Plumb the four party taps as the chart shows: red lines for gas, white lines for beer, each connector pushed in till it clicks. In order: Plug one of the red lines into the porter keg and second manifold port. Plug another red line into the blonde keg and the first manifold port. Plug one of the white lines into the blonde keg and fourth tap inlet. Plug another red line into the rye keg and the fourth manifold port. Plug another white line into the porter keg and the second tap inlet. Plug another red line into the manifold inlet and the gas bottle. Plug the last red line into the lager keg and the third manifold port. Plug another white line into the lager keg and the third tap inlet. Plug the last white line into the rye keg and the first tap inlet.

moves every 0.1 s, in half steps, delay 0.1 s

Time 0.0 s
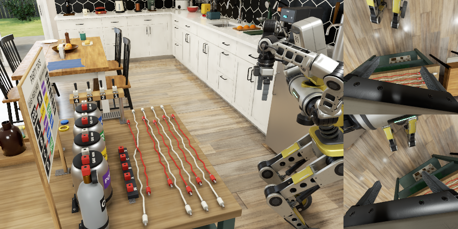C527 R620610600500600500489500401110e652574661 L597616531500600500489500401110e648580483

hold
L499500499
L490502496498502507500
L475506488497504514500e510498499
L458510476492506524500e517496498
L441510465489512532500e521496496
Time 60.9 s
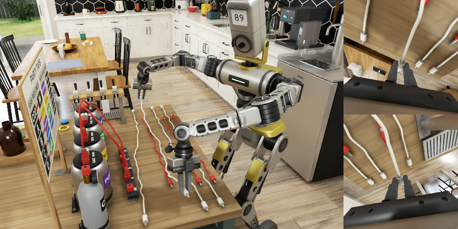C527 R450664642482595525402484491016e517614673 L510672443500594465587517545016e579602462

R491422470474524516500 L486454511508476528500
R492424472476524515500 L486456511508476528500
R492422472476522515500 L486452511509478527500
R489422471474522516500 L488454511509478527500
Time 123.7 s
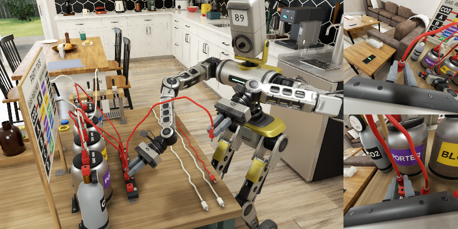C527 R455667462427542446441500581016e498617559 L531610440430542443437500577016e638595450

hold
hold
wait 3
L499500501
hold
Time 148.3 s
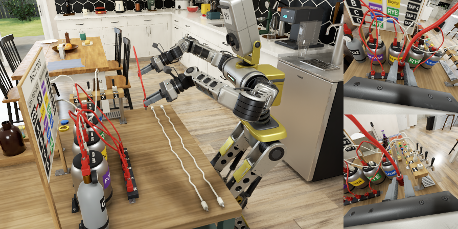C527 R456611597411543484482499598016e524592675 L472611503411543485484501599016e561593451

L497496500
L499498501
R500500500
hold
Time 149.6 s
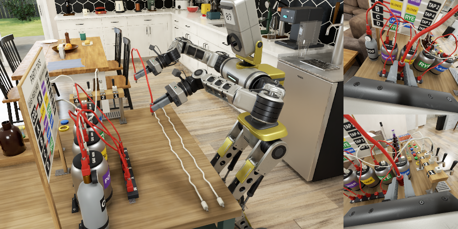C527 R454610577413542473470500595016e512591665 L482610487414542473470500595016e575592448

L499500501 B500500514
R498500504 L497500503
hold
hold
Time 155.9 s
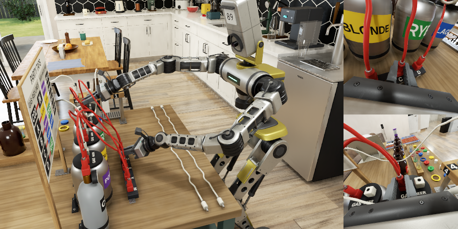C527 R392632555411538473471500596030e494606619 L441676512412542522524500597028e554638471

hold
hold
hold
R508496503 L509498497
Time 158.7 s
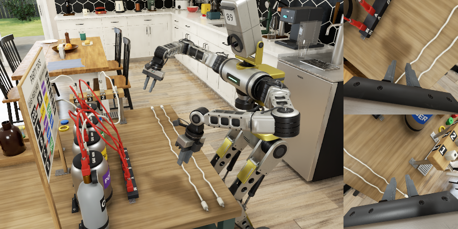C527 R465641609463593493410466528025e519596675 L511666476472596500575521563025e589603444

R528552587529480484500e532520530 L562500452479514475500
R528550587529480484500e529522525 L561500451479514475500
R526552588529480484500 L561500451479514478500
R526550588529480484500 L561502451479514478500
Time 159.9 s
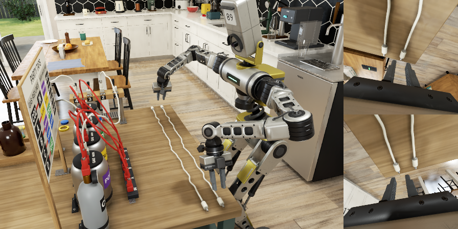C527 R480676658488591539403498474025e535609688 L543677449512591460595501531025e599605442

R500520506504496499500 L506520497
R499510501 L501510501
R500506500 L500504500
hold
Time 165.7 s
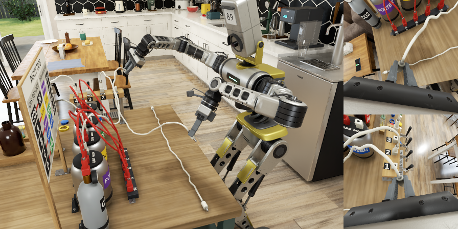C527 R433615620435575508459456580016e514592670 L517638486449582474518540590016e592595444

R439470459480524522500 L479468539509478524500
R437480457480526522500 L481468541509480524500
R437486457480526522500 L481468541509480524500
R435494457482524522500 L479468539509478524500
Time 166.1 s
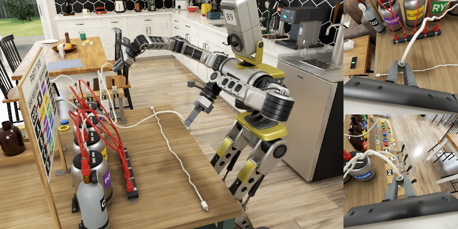C527 R419610611426566511482464591016e507589659 L513631495439573470496535594016e582591447

R433498462482524522500 L479466539506478524500
R436504470480526522500 L481466541506478524500
R437510480480526522500e479508446 L482468539508478526500e447472540
R436520497480524522500 L482468539508480526500e451470544
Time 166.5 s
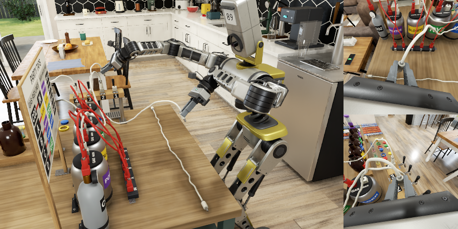C527 R405610603419556517505476597016e500590646 L509624503432564463475527593016e570587454

R436530511481524521500 L482468539509480524500e455464548
R440536521481524521500 L482466539509480524500e462454556
R446536521483522519500 L482466539508478523500e465450559
R456536520487516515500 L484468538508478523500e470450564
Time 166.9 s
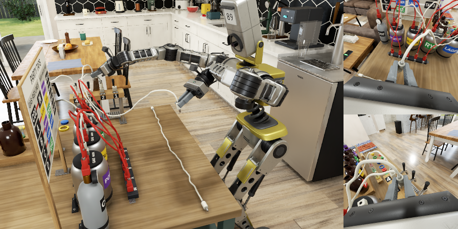C527 R392616606415546525525493597016e496595636 L505617512428553456457515589016e561579464

R464530515493512510500 L485470536508480523500e477452563
R476524509494508506500 L487474529505484520500e487456556
R486516502 L490480524504488516500e495462547
R493510501 L493488515504492510500e501470533
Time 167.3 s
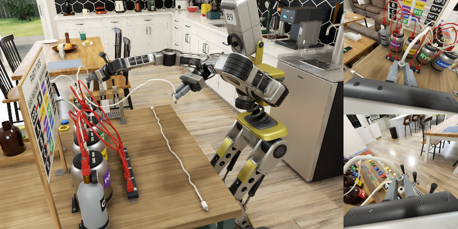C527 R385622608414542530533500595016e494600629 L502611519427544448444503583016e556568478

R496506501 L496494507e504480518
L499498501e504490507
L499500501500500500500
hold
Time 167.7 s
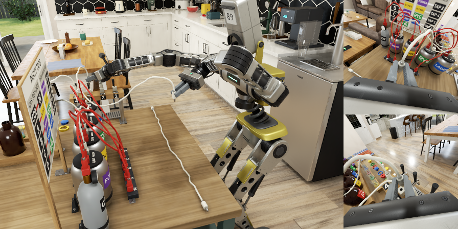C527 R385622608414542530533500595016e494600628 L501610520427543447441500581016e556564482

hold
hold
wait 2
R499504499
R496508496
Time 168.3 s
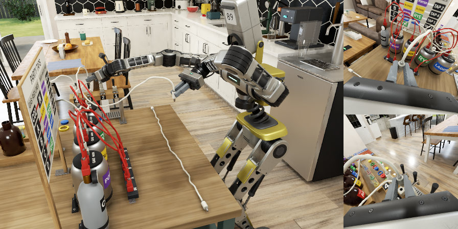C527 R385622608414542529533500595016e494600628 L501610520427543447441500581016e556564483

R493516493
R493520493
R493522493
R493526493
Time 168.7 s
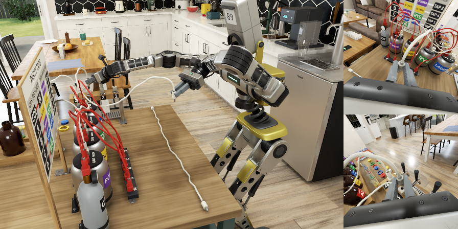C527 R384625607414542530533500594016e494602626 L501610520427543447441500581016e556564483

R494528494
R496530498
R497530500
R499530501499500499500
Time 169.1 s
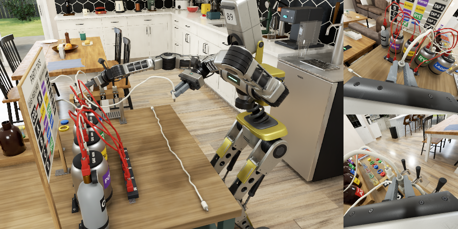C527 R383629606414542530533500595016e494604625 L501610520427543447441500581016e556564483

R499536501499500496500
R499540501497500494500
R499542501
R497546500497500491500
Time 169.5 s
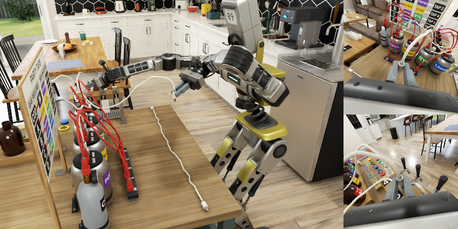C527 R384631606413541529532501595016e494605625 L502610520427543447441500581016e556564483

R496546501
R497540500
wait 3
R497534500
R497528500497500494500
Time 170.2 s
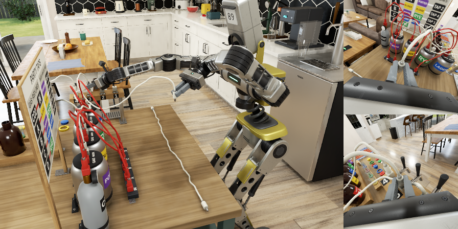C527 R384632606414541530533500594016e494606624 L502610520427543447441500581016e556564483

R499518501499500496500
R499510501499500499500
R499506501500500500500 L497500500
R497502500500500500514
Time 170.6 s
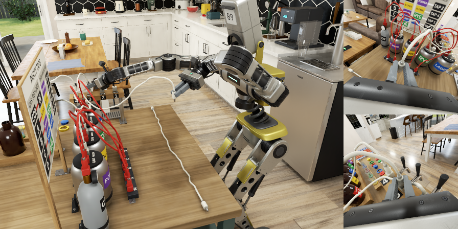C527 R384632606414541530533500594016e494605625 L501610520427543447441500581016e556564483

hold
hold
R499506501
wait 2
R507502499
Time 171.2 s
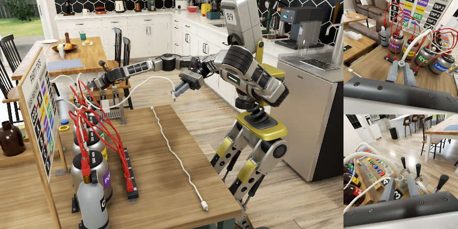C527 R383631606414541530533500594030e494605625 L501610520427543447441500581016e556564483

R517496495
R530486491
R540476484
R546462476
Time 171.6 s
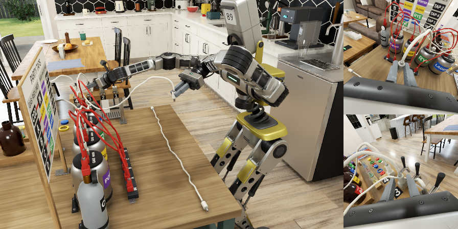C527 R387630605414541530533500595030e494604629 L501610520427543447441500581016e556564483

R546448467
R545436457
R542430457
R547440471
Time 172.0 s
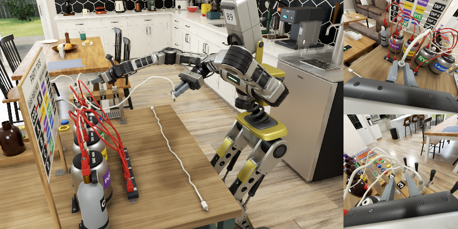C527 R397620598414541530533500594030e495598633 L501610520427543447441500581016e556564483

R554454496
R560474526
R565490545e524484574
R560502551e525492573
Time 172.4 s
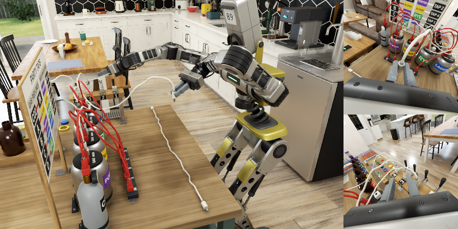C527 R408610596414541530533500595030e497593638 L501610520427543447441500581016e556564483

R548506545
R529506530
R514504517
R506502506
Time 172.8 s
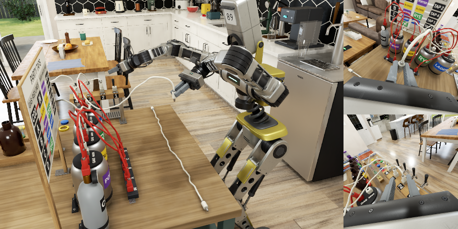C527 R419610605414541530532500595030e502592651 L501610520427543447441500581016e556564483

R501500501
hold
hold
B500500499
B500500493
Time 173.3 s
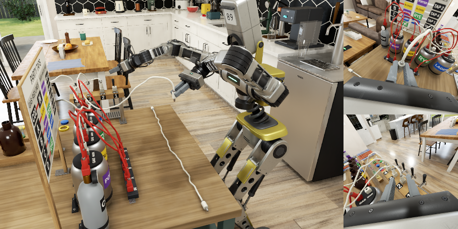C527 R419610606414541530533500594030e502592652 L501610520427543447441500581016e556564483

B500500483
B500500470
R501502504 B500500458
L500500503 B500500447
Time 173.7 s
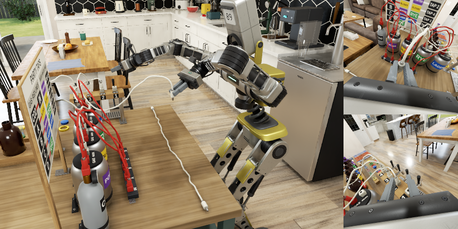C527 R421610614415541534537500593030e506592656 L499610525424543451445500584016e552564485

R500500503 B500500439
R500500503 B500500432
B500500427
L499500501 B500500423
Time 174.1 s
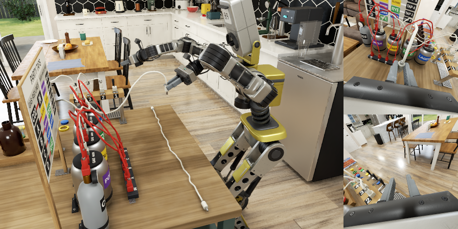C527 R431610645423541548553500585030e523592672 L492610544417543465461500592016e537564495

B500500422
B500500424
B500500427
B500500433
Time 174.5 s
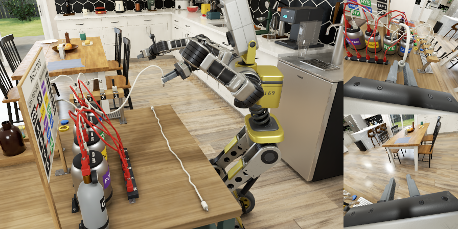C527 R453610682436541565571500570030e548592687 L488610569411543485483500599016e520564511

B500500440
B500500450
L500500497 B500500460
R499500499 B500500472
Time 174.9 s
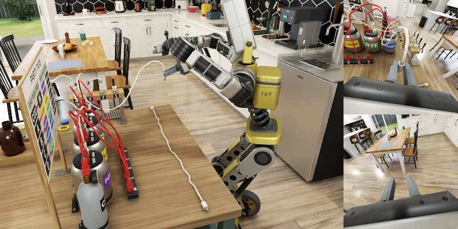C527 R475610707449541575583500556030e569592694 L489610589410543501501500600016e511564526

R497500497 B500500484
R496500496 L500498497
hold
L499500499
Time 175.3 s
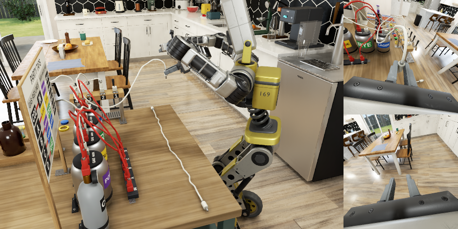C527 R482610713453541578586500551030e576592695 L490610595410543506507500600016e508564531

hold
hold
hold
L484498501500504500500e505494487
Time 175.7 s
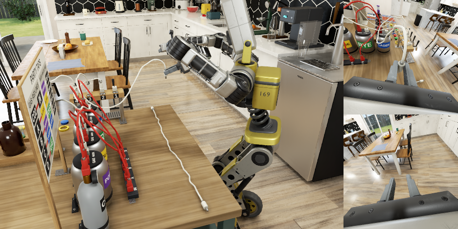C527 R482610713453541578586500551030e575592695 L490610595410543506507500600016e508564530

L467498503500508500500e502496476
L446496504500512500500e492508460
L426494507500516500500e487520449
L408494508501520501500e484526440
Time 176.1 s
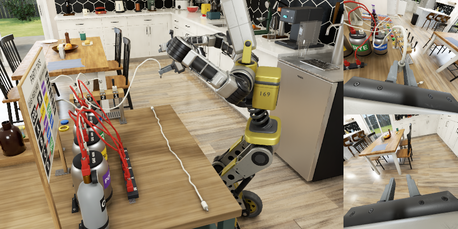C527 R482610713453541578586500551030e575592695 L481609596411543512513500599016e508564526

L399492507501522501500
L397492507501520501500
L395494503501518501500
L397496499500514500500e491528470
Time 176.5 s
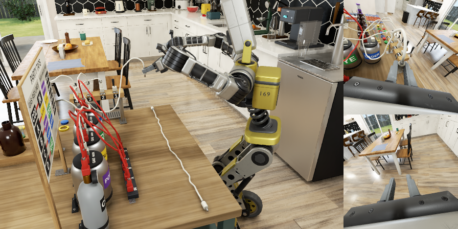C527 R482610713453541578586500552030e575592695 L460608597413543525527500596016e504570514

L395496495499510501500e493522481
L396498492500508503500e492522491
L397500488501506501500e489522497
L399500483e487522507
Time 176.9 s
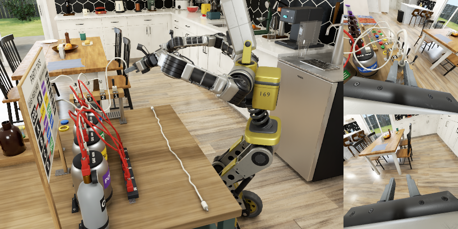C527 R482610713453541578586500551030e575592695 L437608596415542531534500594016e502576510

L402500478500498500500e487522512
L409504468500490500500e488518517
L418506460501484501500e490514518
L426508449501476501500e491514520
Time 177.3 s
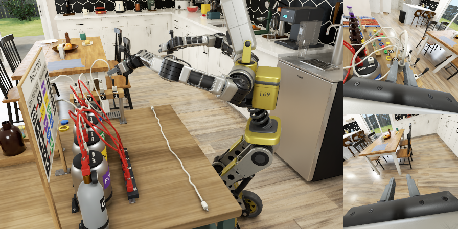C527 R482610713453541578586500551030e575592695 L417608590414543527530500595016e500580512

L434510442500472500500e492512521
L439514439500470500500
L446518441500472500500
L452524444500474500500
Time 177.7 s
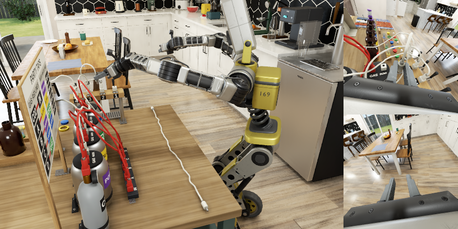C527 R482610713453541578586500551030e575592695 L403611578410543510511500599016e498583516

L456528451500478500500
L461530457500480503500
L467530462500482503500
L474530472500486500500
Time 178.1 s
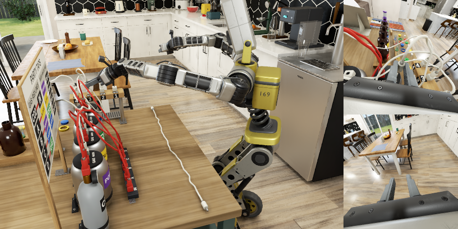C527 R482610713453541578586500551030e575592695 L394617568409542495495500600016e496588520

L478526480500492500500
L485520490500496500500
L490514496
L497508500
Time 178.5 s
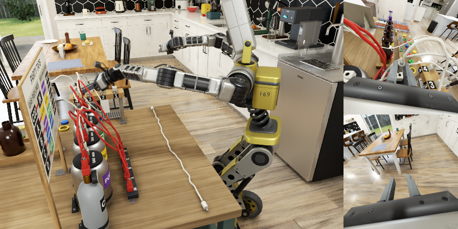C527 R482610713453541578586500551030e575592695 L389622564410542490489500599016e495592524

L497504500
hold
hold
hold
L500504503
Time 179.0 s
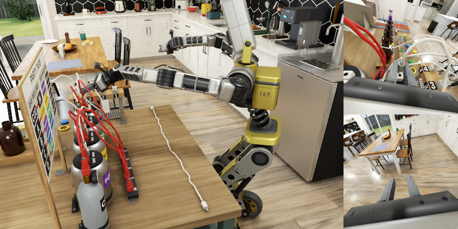C527 R482610713453541578586500551030e575592695 L389623564410542490489500599016e494593524

L498508504
L498512507500500503500
L498514507
L498516507500500503500
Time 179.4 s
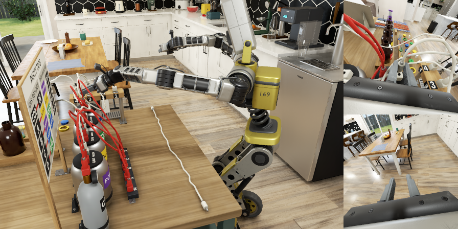C527 R482610713453541578586500551030e575592695 L389625565409541490489500599016e494594525

L497518506
L497522503
L499522499
L500522500
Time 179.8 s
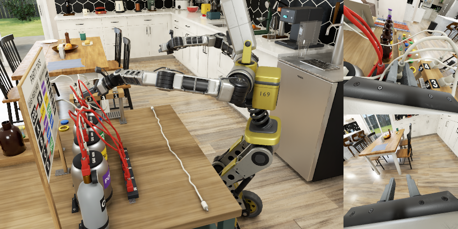C527 R482610713453541578586500551030e575592695 L388629566409540490489500599016e494596526

L499528499500498497500
L499536499500500494500
L499536499500500494500
L499540499
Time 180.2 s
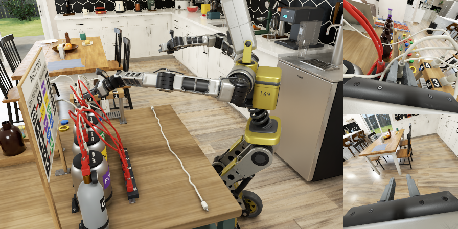C527 R483610713453541578586500551030e575592695 L388630566409539490489499599016e494598527

L497544500500500492500
L497538500
L499538499
hold
hold
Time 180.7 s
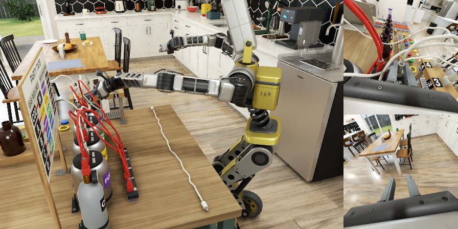C527 R483610713453541578586500551030e575592695 L388632566409539490489499599016e493599527

L499532499
L500526500500500494500
L500518500e500496503
L500510500500500497500
L501504501
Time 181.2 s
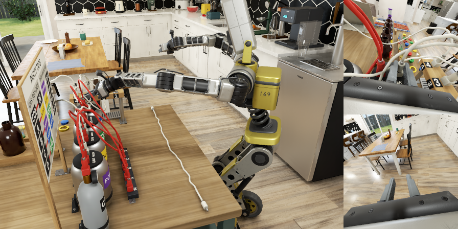C527 R482610713453541578586500551030e575592695 L388632566409539490489500599016e493598527

L501500501501500499514
hold
L500500500500500500500
hold
